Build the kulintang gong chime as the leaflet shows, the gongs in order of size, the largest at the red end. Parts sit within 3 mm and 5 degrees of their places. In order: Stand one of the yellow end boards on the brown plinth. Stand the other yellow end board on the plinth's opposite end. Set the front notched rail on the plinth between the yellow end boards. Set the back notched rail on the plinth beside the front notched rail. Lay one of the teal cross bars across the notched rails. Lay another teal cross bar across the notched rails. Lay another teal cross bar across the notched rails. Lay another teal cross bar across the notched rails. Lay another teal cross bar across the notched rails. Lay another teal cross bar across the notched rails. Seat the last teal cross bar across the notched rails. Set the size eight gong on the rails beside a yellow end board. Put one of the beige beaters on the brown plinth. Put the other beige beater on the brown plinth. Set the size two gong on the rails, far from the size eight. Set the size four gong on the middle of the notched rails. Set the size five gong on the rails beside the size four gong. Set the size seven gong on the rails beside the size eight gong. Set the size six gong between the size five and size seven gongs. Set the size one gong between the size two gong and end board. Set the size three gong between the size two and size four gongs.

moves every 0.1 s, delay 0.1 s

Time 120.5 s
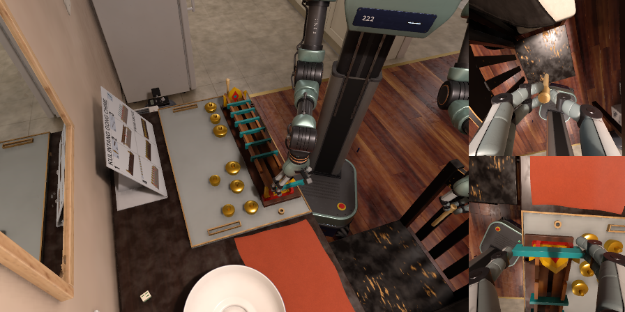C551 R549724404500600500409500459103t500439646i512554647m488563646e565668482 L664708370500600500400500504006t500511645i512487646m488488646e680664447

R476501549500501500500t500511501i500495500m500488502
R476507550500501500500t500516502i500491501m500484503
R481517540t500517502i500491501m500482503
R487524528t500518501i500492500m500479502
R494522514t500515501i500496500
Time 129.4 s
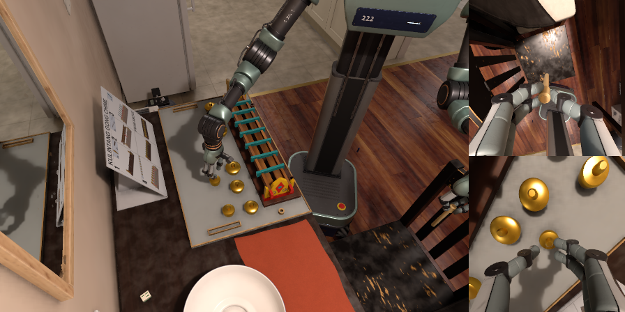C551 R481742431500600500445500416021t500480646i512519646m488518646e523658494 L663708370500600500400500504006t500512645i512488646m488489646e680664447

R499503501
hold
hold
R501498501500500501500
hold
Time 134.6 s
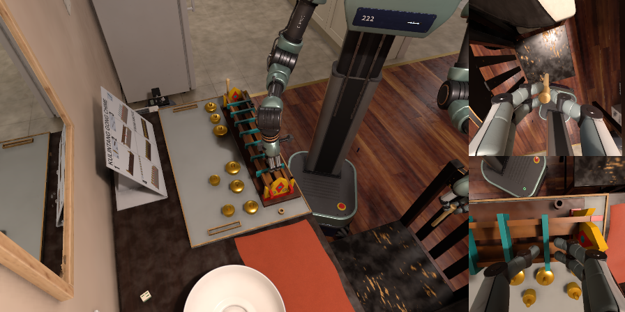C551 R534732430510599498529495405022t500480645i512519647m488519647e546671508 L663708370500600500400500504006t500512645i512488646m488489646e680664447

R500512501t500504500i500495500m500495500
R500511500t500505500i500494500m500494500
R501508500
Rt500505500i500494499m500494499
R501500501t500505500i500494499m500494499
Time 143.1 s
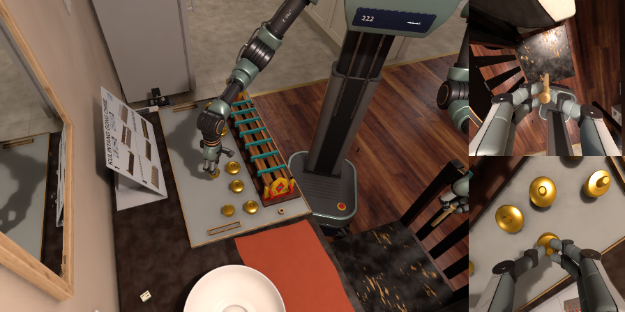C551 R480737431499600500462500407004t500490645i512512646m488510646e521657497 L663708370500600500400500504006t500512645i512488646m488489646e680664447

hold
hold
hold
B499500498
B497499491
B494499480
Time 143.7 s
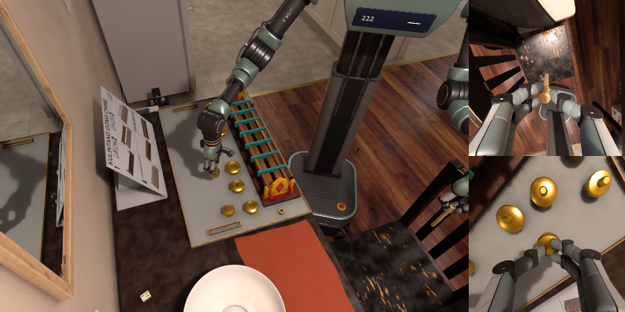C551 R480737432499600500462500408004t500490645i512512646m488510646e521657497 L663708370500600500400500505006t500512645i512488646m488489646e679664447

B490498467
B486498456
B483497447
B481497439
B479497430
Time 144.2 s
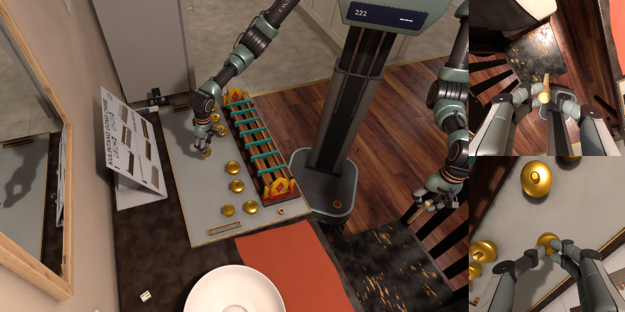C551 R470736462499600500448500414004t500490645i512512646m488510646e520657518 L641708374500600500402500519006t500512645i512488646m488489646e671664447

R501499500 B478498426
B477497423
B476497420
B475497418
B476497423
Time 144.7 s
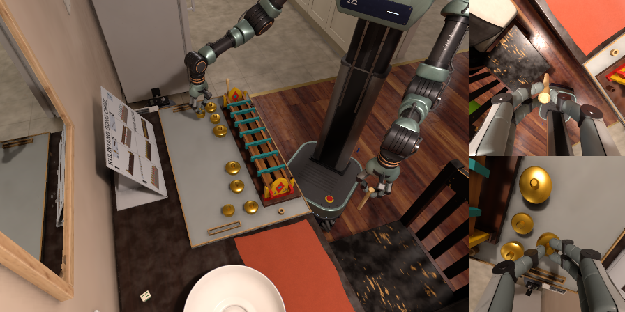C551 R463737520499600500427500432004t500490645i512512646m488510646e526657559 L603708388500600500411500546006t500512645i512488646m488489646e652664451

B477497425
Rt500510496i500489496 B479497432
B481498438
B484498446
B487498457
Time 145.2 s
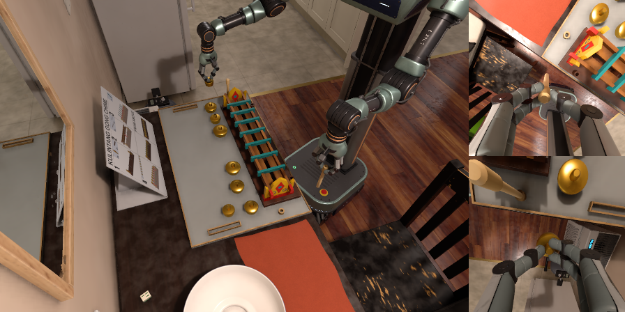C551 R471737574499600500412499453004t500489645i512511646m488510646e543657596 L573708411500600500426501567006t500512645i512488646m488489646e636664459

B490498466
B493499479
B497500490
hold
hold
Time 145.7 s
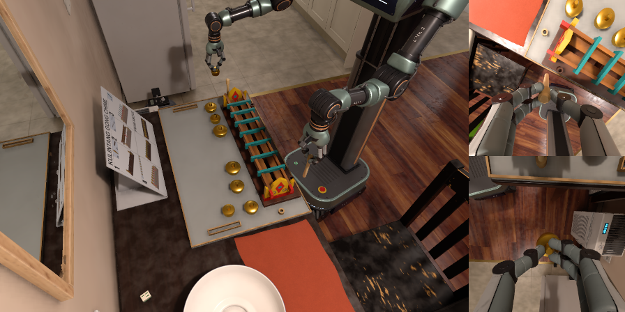C551 R477737591499600500408499461004t500489645i512511646m488510646e552657610 L564708420500600500432501573006t500512645i512488646m488489646e630664463

hold
Rt500511495i500490495m500492497
hold
hold
hold
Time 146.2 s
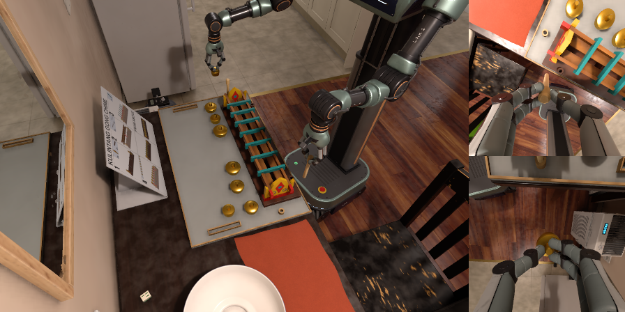C551 R477737591499600500408500461004t500489645i512511646m488510646e552657610 L564708420500600500432500573006t500512645i512488646m488489646e630664463

hold
R503492496
R505484492500499500500
R511471479500497500500
R518462464500496500500
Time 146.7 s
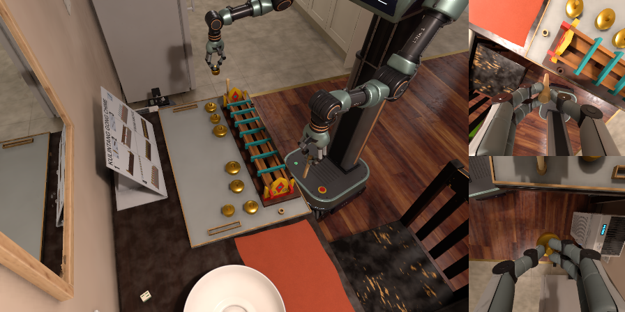C551 R478732588499600500408500460004t500489645i512511646m488510646e553658611 L564708420500600500432500573006t500512645i512488646m488489646e630664463

R524459451500494501500
R527461443499493501500
R528474440499493500500
R528488440500493500500
R528496440500493500500
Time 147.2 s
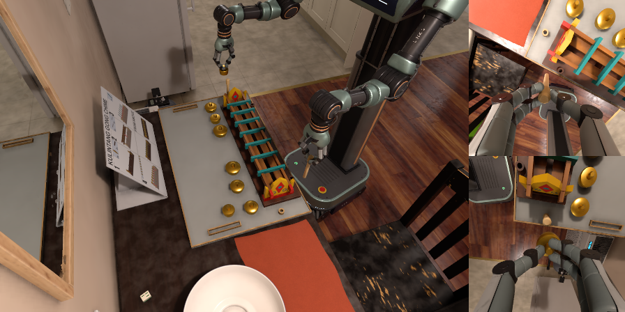C551 R490716561498600499414498450004t500489645i512511646m488510646e560664604 L564708420500600500432500573006t500512645i512488646m488489646e630664463

R527498442499493500500
R525499447499494500500
R522499455499495500500
R516503467500496500500
R511509480500497500500
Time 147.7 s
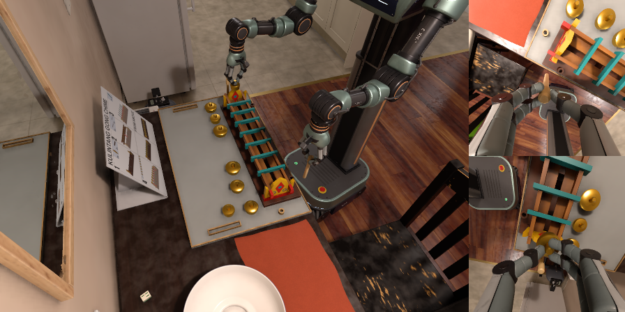C551 R503715534498600498420497441004t500489645i512511645m488510646e570669579 L564708419500600500432500573006t500512645i512488646m488489646e630664463

R505518492
R502524498
R501521502
R501513502
R501506501
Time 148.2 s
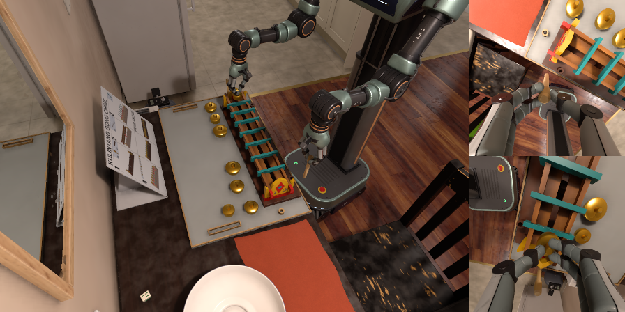C551 R504725530498600499421498439004t500489645i512511645m488510646e573670574 L564708420500600500432500573006t500512645i512488646m488489646e630664463

hold
hold
R501499501
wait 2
R500499501 Lt500488495
hold
R500499501
hold
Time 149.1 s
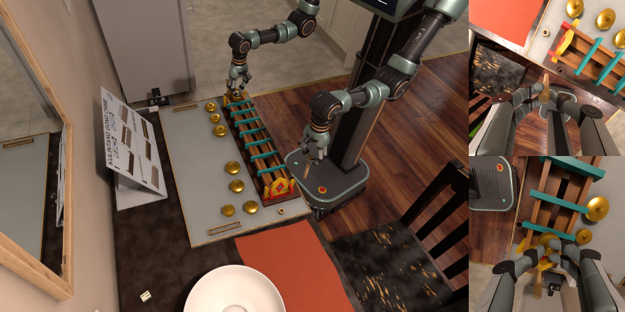C551 R504726530498600498421497439004t500489645i512511645m488510646e573670574 L564708419500600500432500573006t500512645i512488646m488489646e630664463

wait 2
R500499503501500501500
R500499506502500501500
R500501506502500501500
R500503505502500501500
R501506503
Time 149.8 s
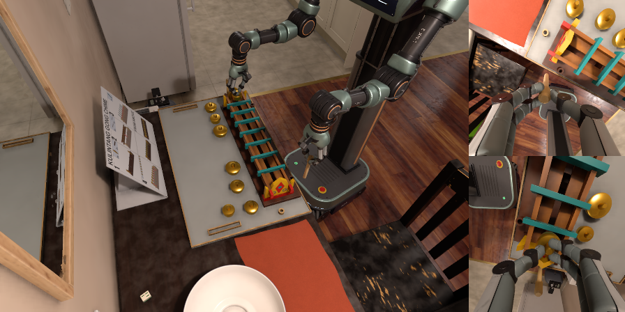C551 R504727532497600501421498439004t500489645i512511645m488510646e573670575 L564708419500600500432500573006t500512645i512488646m488489646e630664463

R501509502
R501510501
R500510501
R501508501
R501505500
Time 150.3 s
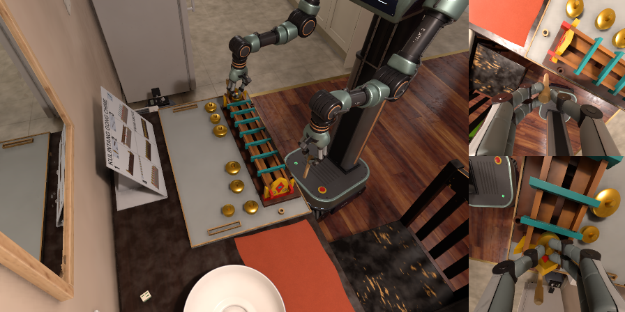C551 R504732533497600502421498439004t500489645i512511645m488510646e573670575 L564708419500600500432500573006t500512645i512488646m488489646e630664463

hold
hold
hold
Rt500509496i500493497m500494498 L495504506500502500500
R500498501t500503499i500498499m500498499 L489510512499503499500
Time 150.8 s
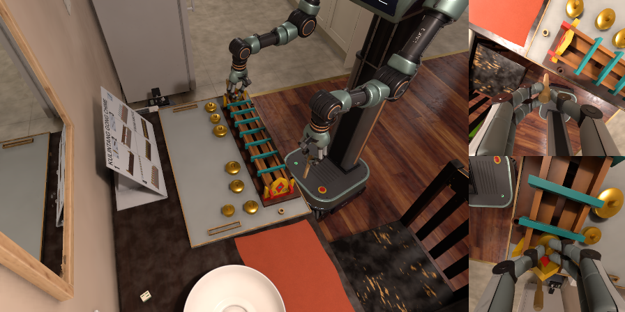C551 R504733533496600502421498439004t500489645i512511645m488510646e573670575 L564708419500600500432500573006t500512645i512488646m488489646e630664463

Rt500499500i500501500m500501500 L482517518499505498500
Rt500498500i500502500m500502500 L478523521498506498500
Rt500497500i500503500m500503500 L483519517499505499500
Rt500496500i500504500m500504500 L491513510499503500500
Rt500492500i500507500m500507500 L497505503
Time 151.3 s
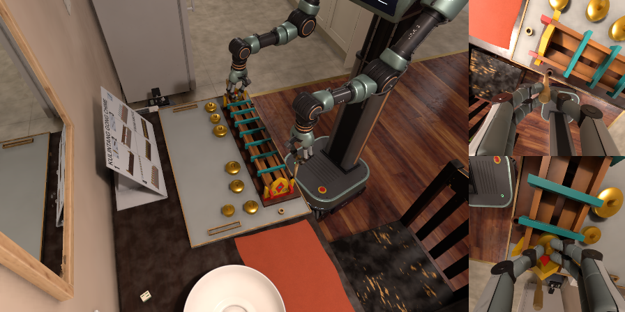C551 R503733533496600502421498439009t500487646i512513646m488512646e573670575 L556718427503600498438503579006t500512645i512488646m488489646e622662470

Rt500494500 L501501501
Ri500503501m500504500 L502499501500500500500
Rt500499500i500500501 L501499501
hold
hold
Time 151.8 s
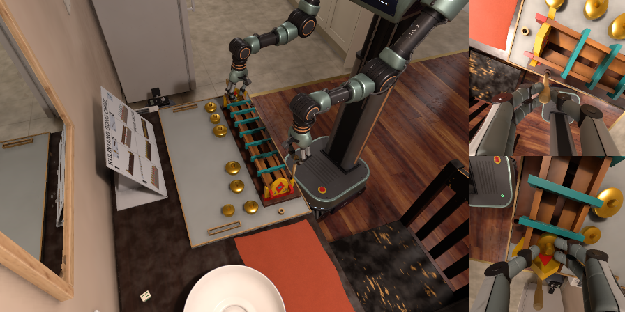C551 R504733533496600502421498439022t500480646i512519647m488519646e573670575 L555719428503600498439504579006t500512645i512488646m488489646e622662471

hold
L502499500501500501500
L502500499
L502503499501500501500
L501505500
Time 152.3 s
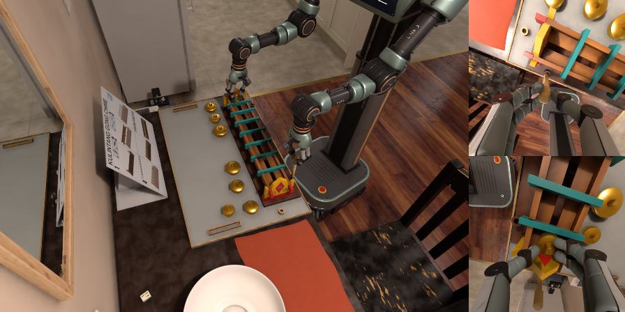C551 R504733533496600502421498439022t500480646i512518647m488519646e573670575 L555720428502600499439503579006t500512645i512488646m488489646e622662470

L501508501
L501509501
L501511500
L501511500
L501508500500500501500
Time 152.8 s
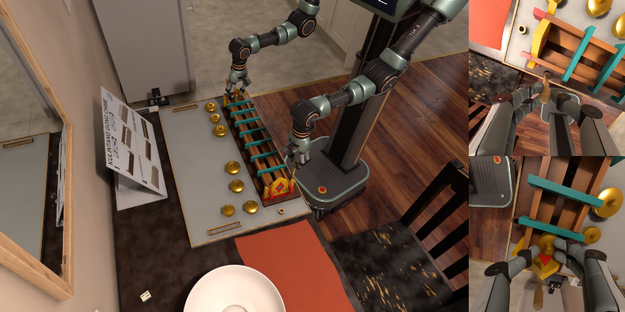C551 R504733533496600502421498439022t500480646i512518647m488519646e573670575 L555725428502600499439502579006t500512645i512488646m488489646e622662469

L501505501
L501502501
L501500501
hold
hold
R501494500 Lt500494498i500506498m500506498
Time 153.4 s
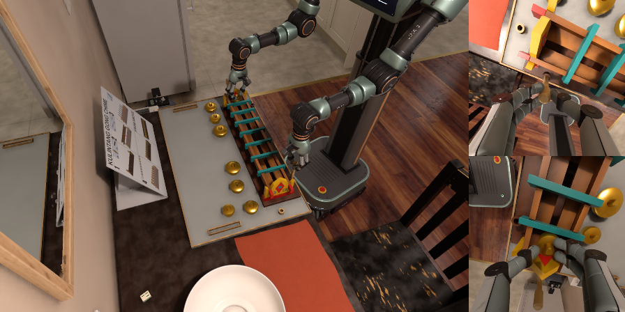C551 R504733533496600502421498439022t500480646i512518647m488519646e573670575 L555727428501600499439501579006t500512645i512488646m488489646e623662469

R501487500 L501498500t500499500i500501500m500501500
R501478501 Lt500501500i500498500m500498500
R501472502 Lt500503500i500497500m500497500
R499477506 Lt500504499i500496499m500496499
R495486513 L501498501t500507500i500494500m500494500
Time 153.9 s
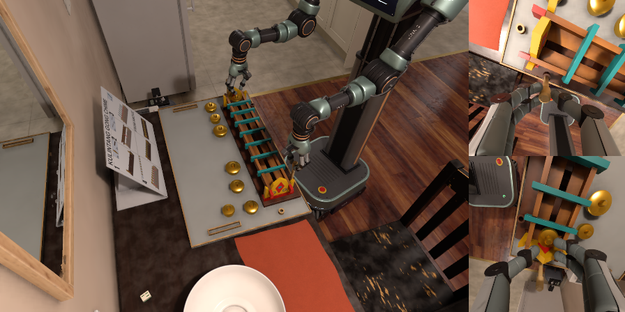C551 R504724533496600501421498439022t500480646i512518647m488519646e573670575 L555727428501600499439501579012t500515646i512485646m488486647e623662469

R488494527500500499500 L501494501i500494500m500494500
R483498540500500498500 L501488501t500504500i500497501
R482499543499500498500 L500477501m500498500
R483499540499500498500 L502467501
R488499530 L508463498
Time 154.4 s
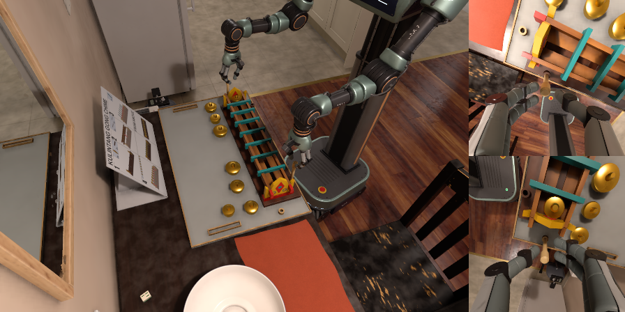C551 R496722550498600501421499439022t500480646i512518647m488519646e567669588 L555720428501600499439501579024t500521645i512480647m488480646e623663470

R493499518 L517466493
R499499507500500500500 L526479489
R501498502 L531490486
L527497488
L518498492
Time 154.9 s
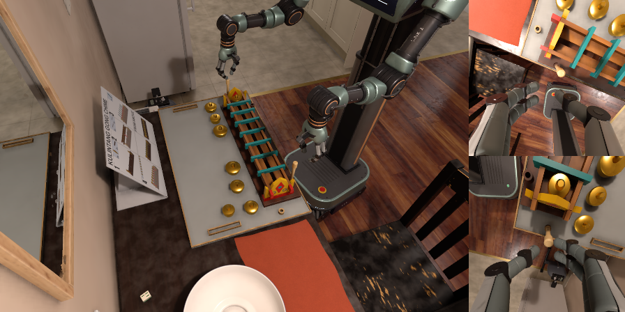C551 R493722557500600501421500439022t500480646i512518647m488519646e563667596 L566708423501600499439501579024t500521645i512480647m488480646e630665467

L508499498
L503499500
hold
hold
hold
